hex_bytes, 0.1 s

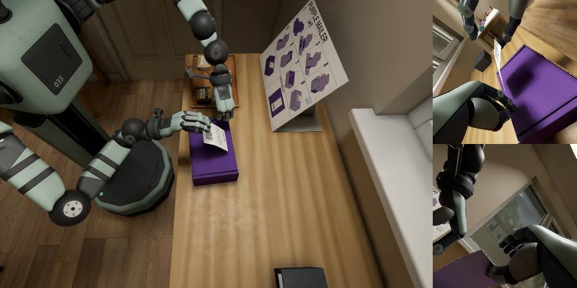R -35 498 324, 91 41 -5, 41 -91 -4, 36, tips 13 15 105, 18 63 105, 3 63 105, -11 64 102. L 14 580 416, -1 100 0, -29 0 96, 0, tips 12 -42 100, 21 -40 103, 3 -41 105, -11 -42 102. Base. Camera 1476, 0 88 48, 100 0 0

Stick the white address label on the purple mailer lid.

7FB8007FF800800800904800800800800800800800800800800800800800800800800800800FFF800800800800800800800800800800800800800800800
